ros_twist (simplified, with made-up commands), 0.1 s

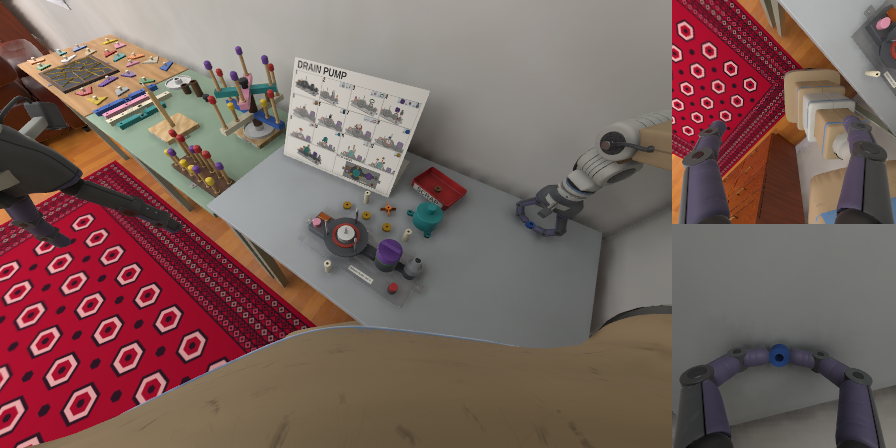R 331 -634 -2, 1 0 -100, 92 39 1, 19, tips 0 -23 130, 0 13 131. L 267 240 309, 0 0 -100, 0 -100 0, 126, tips 0 75 146, 0 -74 147. Base. Camera 67 -43 567, 53 -6 -84, -15 -99 -2

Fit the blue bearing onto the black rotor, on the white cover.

right_twist: {linear: {x: -0.001, y: 0.004, z: 0.033}, angular: {x: 0.00, y: 0.00, z: 0.00}}
right_gripper: {position: 0.016}
right_thumb: {thumb_x: 0.000, thumb_y: 0.024, thumb_z: -0.005}
right_index: {index_x: 0.000, index_y: 0.010, index_z: -0.008}
left_twist: {linear: {x: 0.000, y: 0.000, z: 0.000}, angular: {x: 0.00, y: 0.00, z: 0.00}}
left_gripper: {position: 0.126}
left_thumb: {thumb_x: 0.000, thumb_y: 0.000, thumb_z: 0.000}
left_index: {index_x: 0.000, index_y: 0.000, index_z: 0.000}
cmd_vel: {linear: {x: 0.000, y: 0.000}, angular: {z: 0.00}}
